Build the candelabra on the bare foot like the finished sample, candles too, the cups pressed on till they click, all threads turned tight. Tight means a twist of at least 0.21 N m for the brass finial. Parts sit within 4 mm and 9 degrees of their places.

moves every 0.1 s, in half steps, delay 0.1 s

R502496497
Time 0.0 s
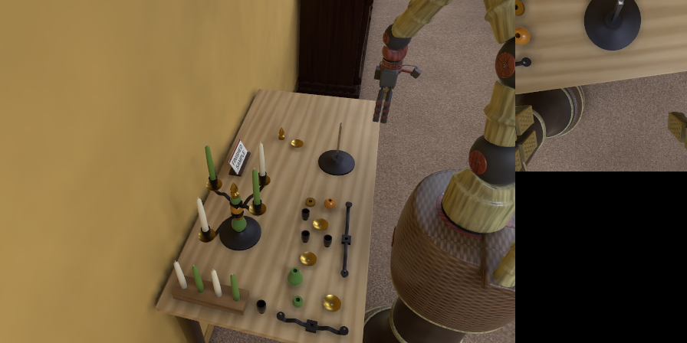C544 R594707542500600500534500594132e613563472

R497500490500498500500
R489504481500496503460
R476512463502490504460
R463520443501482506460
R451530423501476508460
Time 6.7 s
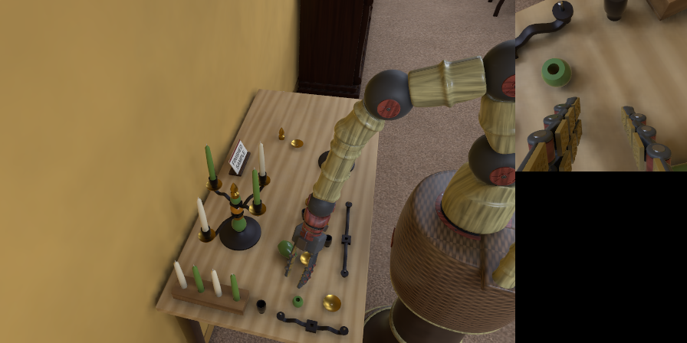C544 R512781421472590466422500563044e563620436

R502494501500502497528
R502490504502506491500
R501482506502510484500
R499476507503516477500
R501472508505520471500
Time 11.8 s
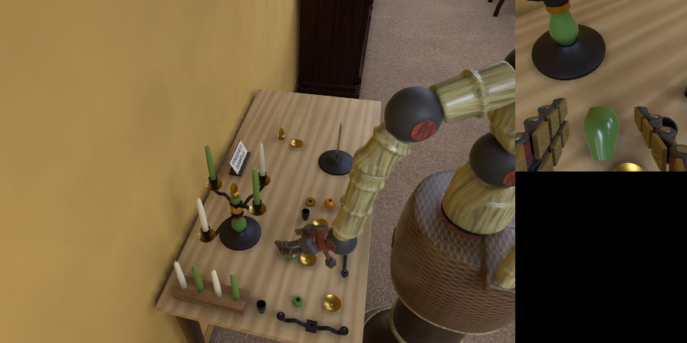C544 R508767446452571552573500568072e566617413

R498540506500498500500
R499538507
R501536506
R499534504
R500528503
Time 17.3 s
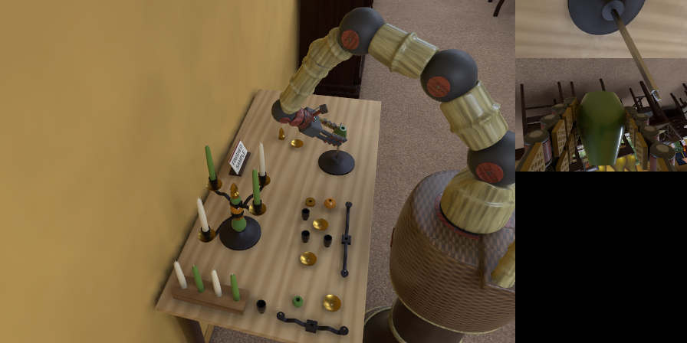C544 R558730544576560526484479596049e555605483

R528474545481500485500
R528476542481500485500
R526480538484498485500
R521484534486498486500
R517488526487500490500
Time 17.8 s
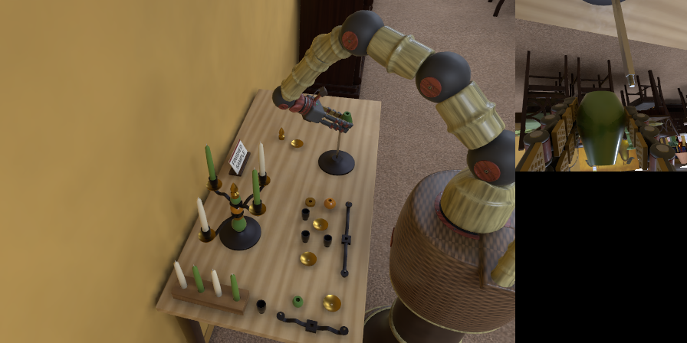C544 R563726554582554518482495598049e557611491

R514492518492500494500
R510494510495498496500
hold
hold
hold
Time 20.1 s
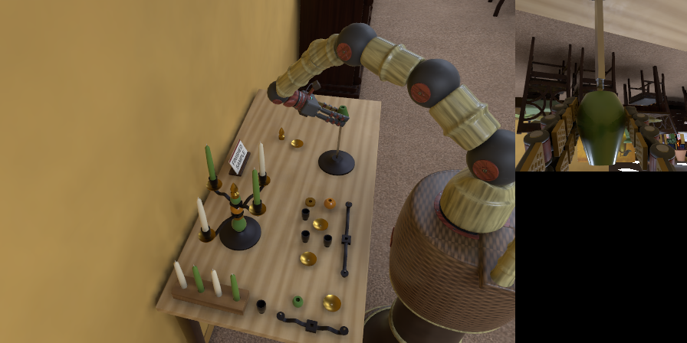C544 R560727562585551514483501599049e556621496

R501512498
R502512497
R502514497
R501514496
R501516496
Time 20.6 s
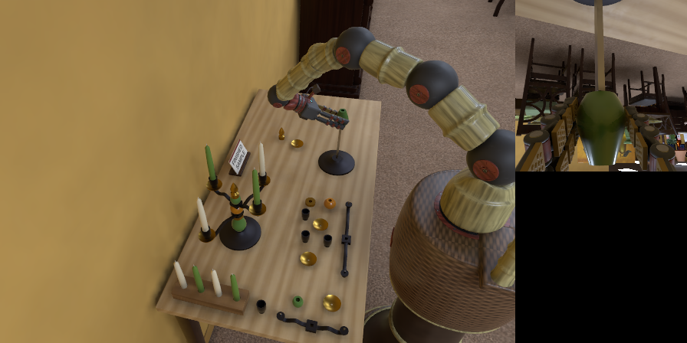C544 R561731562585551514483501599049e555624497

hold
hold
R501494498
hold
R502498497
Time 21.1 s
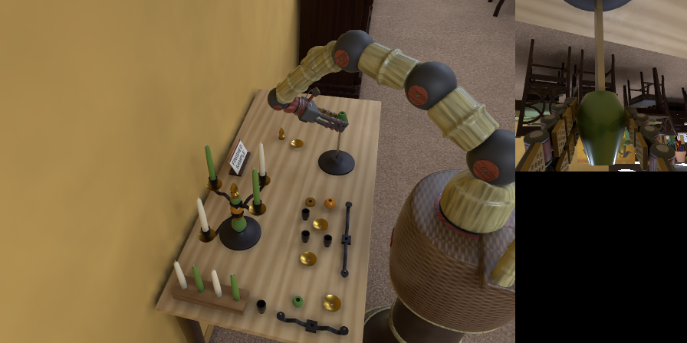C544 R560734562585551514483501599049e555625497

R502508497
R501520496
R500538497
R501552498
R502562497
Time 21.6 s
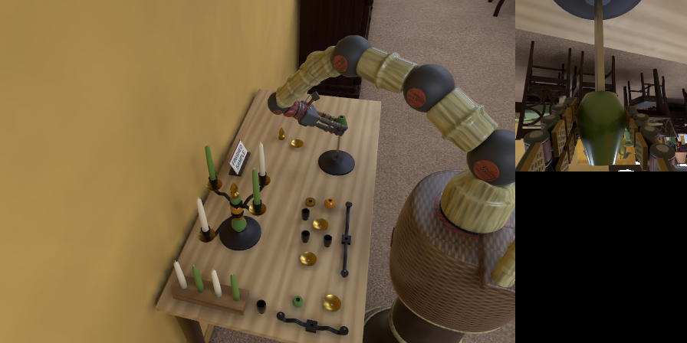C544 R560744562585551514483501599049e554632498

R502564497
R501564496
R502564497
R502562497
R502562497
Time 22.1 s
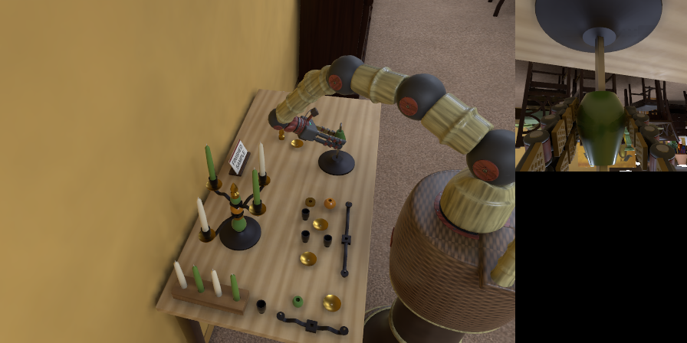C544 R561759562585551514483501599049e552648500

R501562496
R501558496
R502546497
R501530498
R501514498
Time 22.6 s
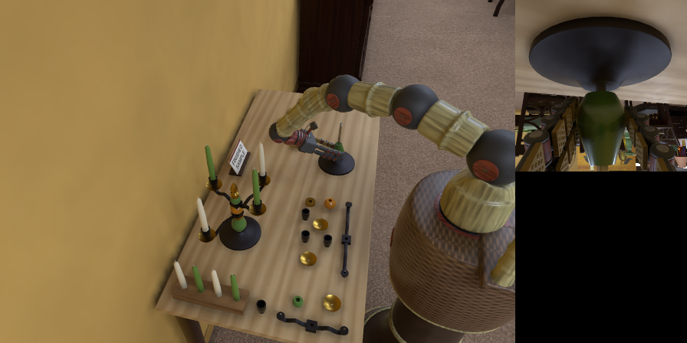C544 R560774562585551514483501599049e552662500

R502506497499500502517
hold
hold
hold
hold
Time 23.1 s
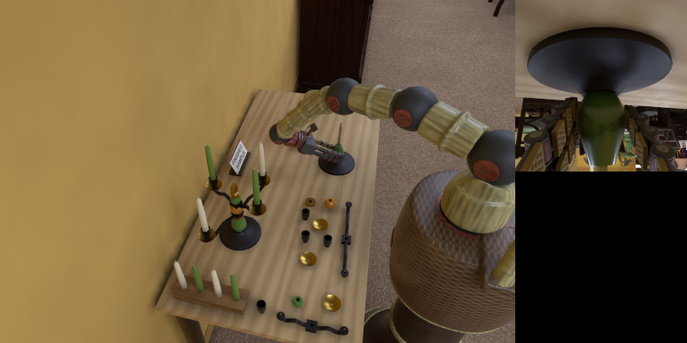C544 R561775562585551514483502599056e552663500

hold
hold
hold
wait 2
R495492496
R488488496
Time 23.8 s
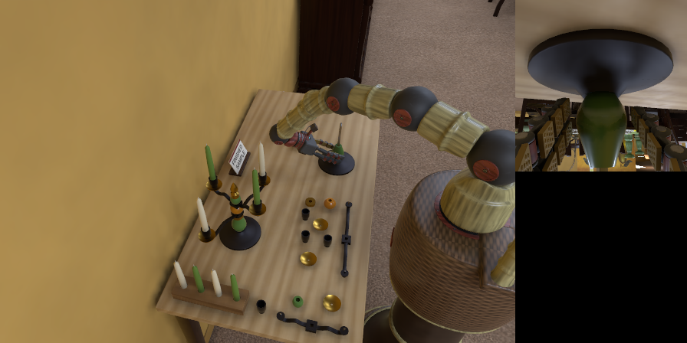C544 R560775562585551514483502599066e552663500

R477478494
R466470491
R456460488
R453460486502500501500
R458468479504502508500
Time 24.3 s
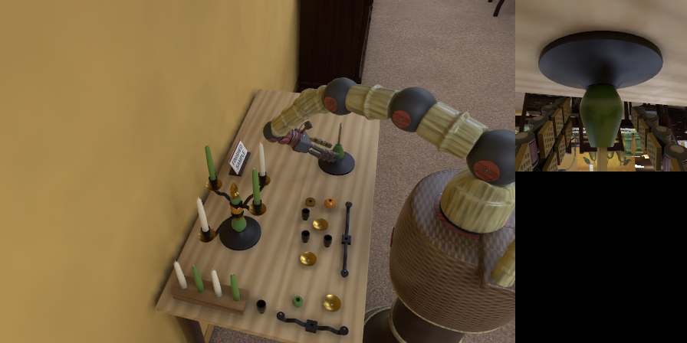C544 R552769561585552514483502599066e548660497

R468480470504504514500
R480492461504506521500
R486500456504506524490
R486502453505508527500
R486504450505510527500
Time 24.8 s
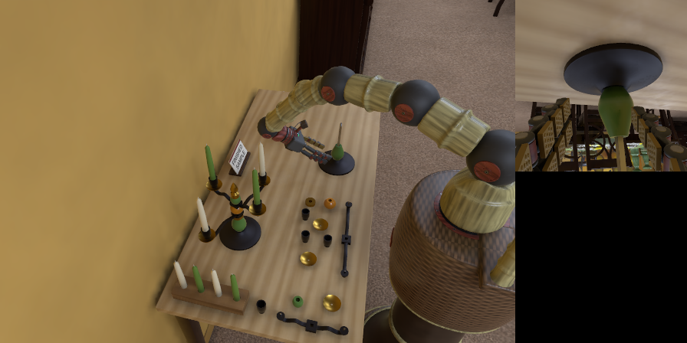C544 R545767551575565513487495599066e547645493

R485506448505510529500
R483508444505510532500
R483506438504512537500
R481506434503516538500
R479506433503516538500
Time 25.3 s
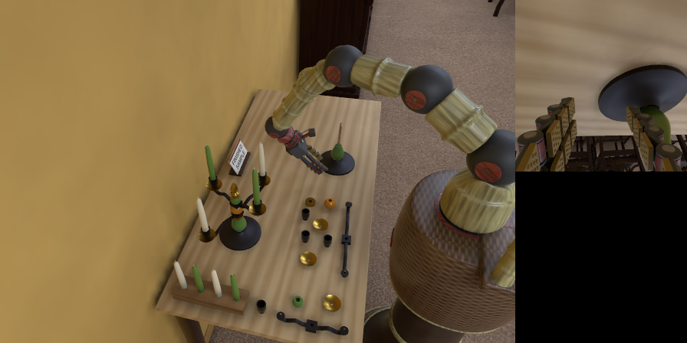C544 R541769538556582511498489599056e550626489

R479508433502516537500
R479508433500516538500
R479508433499518540500
R479508433498518539500
R479508433496516538500
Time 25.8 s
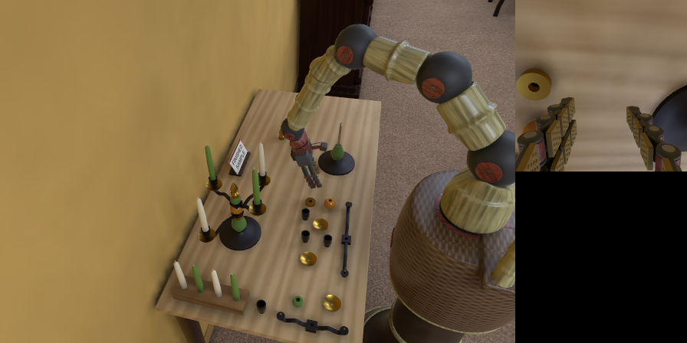C544 R535773521527596505516490598056e555613484

R481508437496514535500
R483506444495514532500
R488502460497512523500
R494500475496508515500
hold
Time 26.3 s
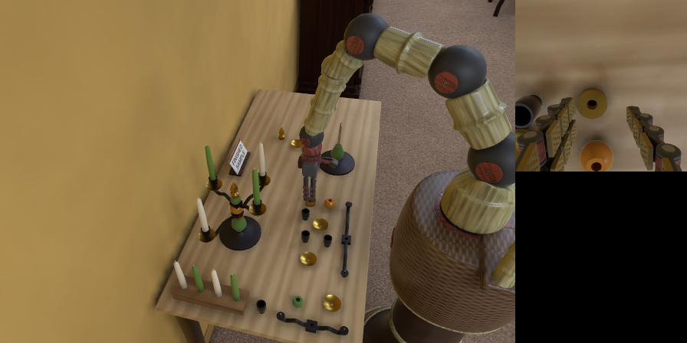C544 R531775507502600501529498596056e558608482

R501500496
Re485500509
Re485498509
R501496496502500501500
hold
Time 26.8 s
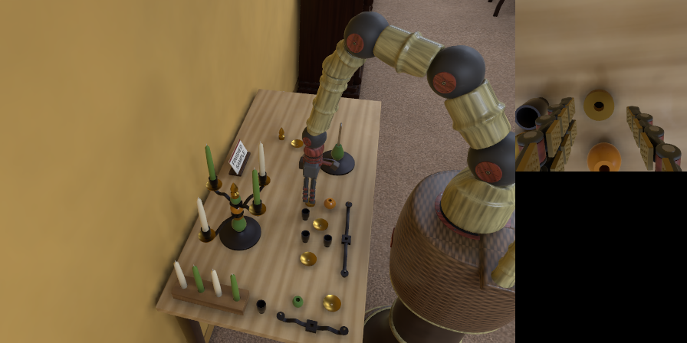C544 R531775507500600500530500595056e558607483

hold
hold
hold
R501502498
R501510498
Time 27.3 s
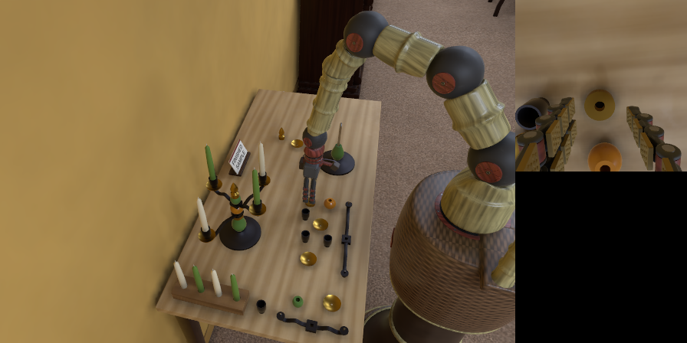C544 R531775506500600500530500595056e558607483

R501522496
R501530496
R501532496
R502526497500500500460
R501516498500500500460
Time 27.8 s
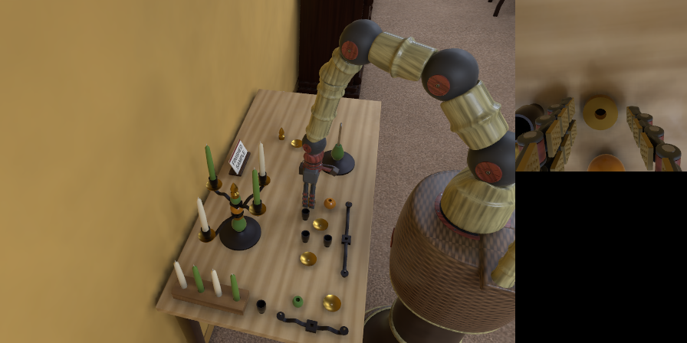C544 R531783506500600500530500595056e555614485

R502508497500500500460
hold
hold
R501496498500500500460
R501496498500500500460
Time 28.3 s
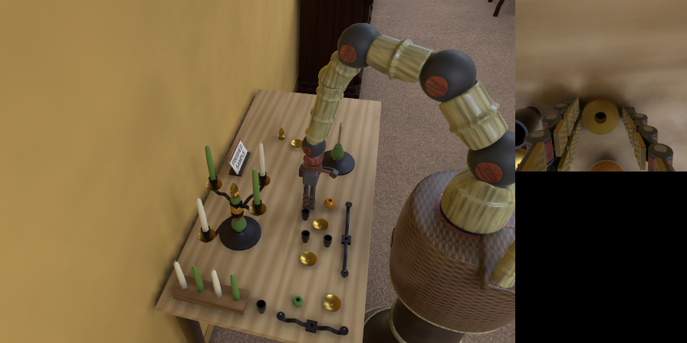C544 R531784506501600500530500595038e555615485

R501496498500500500461
hold
hold
R501484498
R502470501
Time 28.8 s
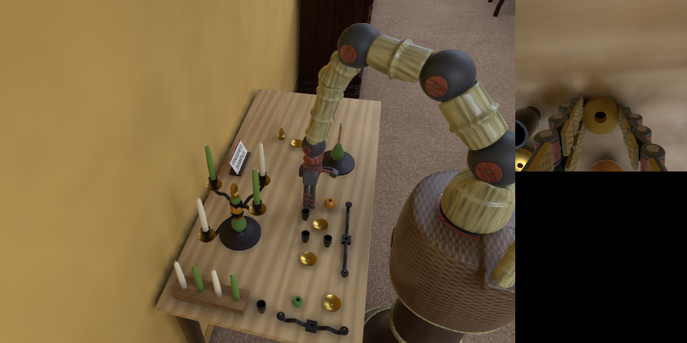C544 R531783506500600500530500595037e555615485

R507448513502502501500
R517432526500506500500
R525420545500510500500
R531420558498512499500
R534422567500514500500
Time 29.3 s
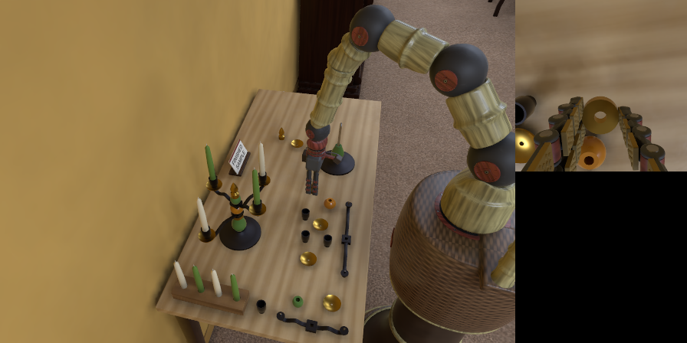C544 R535767515500600500536500593037e564602486

R537422570501514498500
R537422570501514498500
R537422570501514498500
R537422570500514500500
R537422570500514500500
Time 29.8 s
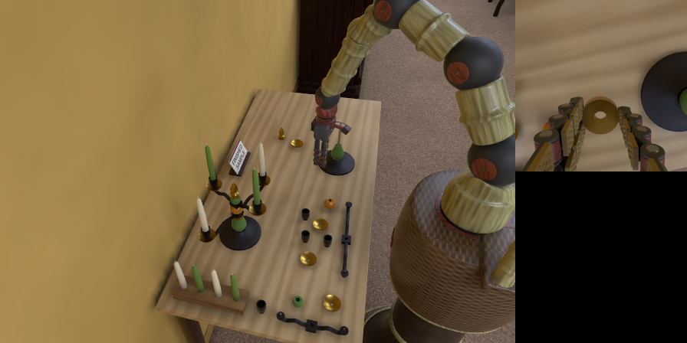C544 R544748534500600500547500588037e578590489

R535422568501516498500
R535424568501516498500
R536428567501514498500
R536438564500512500500
R530454556500512500500
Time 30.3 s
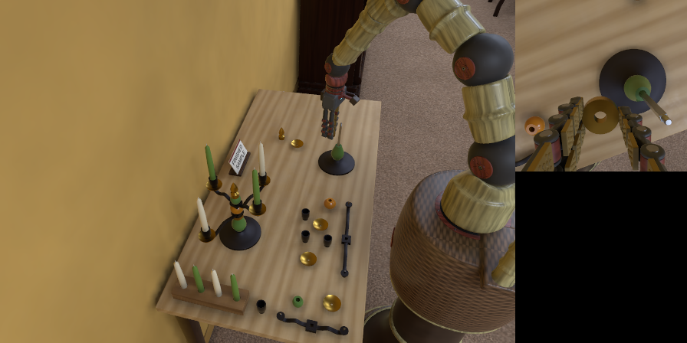C544 R554729554500600500559501581037e588583491

R525472545500510500500
R518486529501508498500
R509494517
R505496507
hold
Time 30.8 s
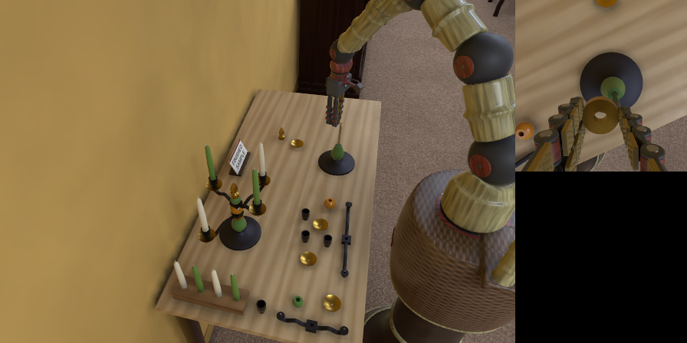C544 R556727560500600500563500578037e590584494

hold
hold
R513496500
R525498504
R533500506
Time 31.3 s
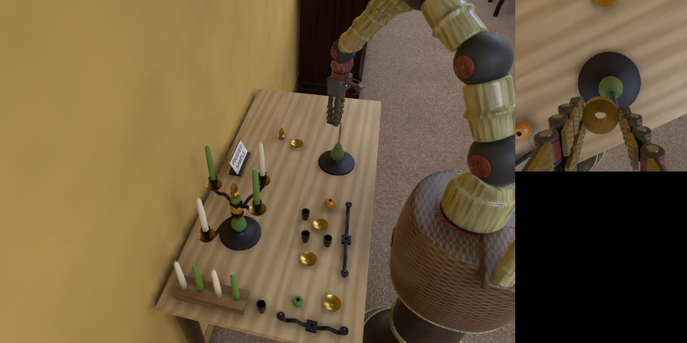C544 R560727561500600500563500578037e592584494

R532500505
R523500503
R512502501
R504506498
R502508497
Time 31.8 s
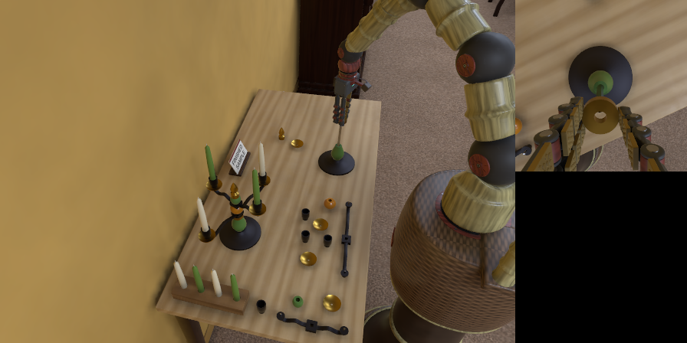C544 R564729563500600500563500578037e594585495

R501510496
R502510497
R502512497
R501514498
R500516497
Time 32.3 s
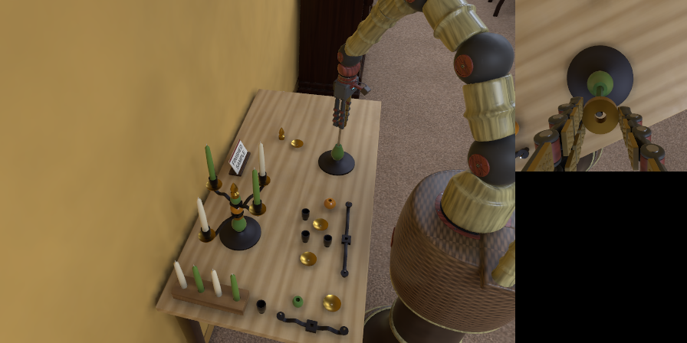C544 R564733563500600500563500578037e593587497

R500514497
R501508498
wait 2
R502494497
R502498497
R502512497
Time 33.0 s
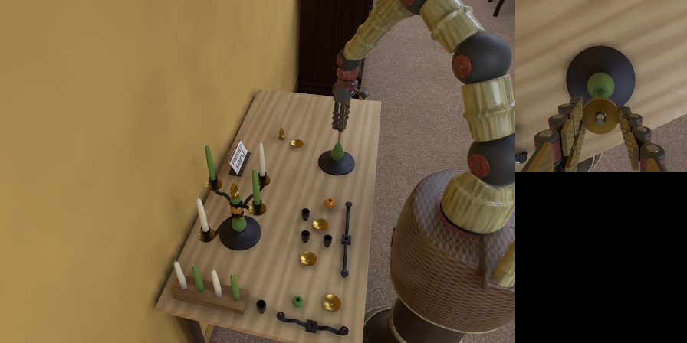C544 R563736563500600500563500578037e593589498

R502532497
R502562497
R502584497
R502588497
R502574497
